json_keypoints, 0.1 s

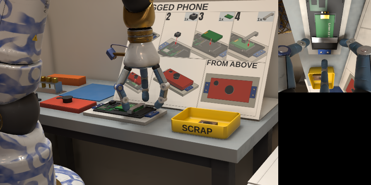R 387 -149 42, 1 0 -100, 72 -70 1, 73, tips 0 -48 147, 41 25 147, -32 18 146. Camera -543 -471 329, 91 33 -26, 32 -94 -6
{"arm": {"points": [386.2, -148.0, 162.3, 353.4, -116.2, 41.9, 420.3, -181.0, 42.6], "thumb": [0.0, -48.2, 147.1], "index": [41.3, 24.7, 147.1], "middle": [-32.4, 18.5, 145.6]}}

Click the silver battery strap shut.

{"arm": {"points": [386.4, -148.1, 165.4, 349.5, -112.6, 45.1, 424.2, -184.8, 45.7], "thumb": [0.0, -50.6, 147.0], "index": [43.3, 24.7, 147.1], "middle": [-41.8, 24.4, 146.7]}}
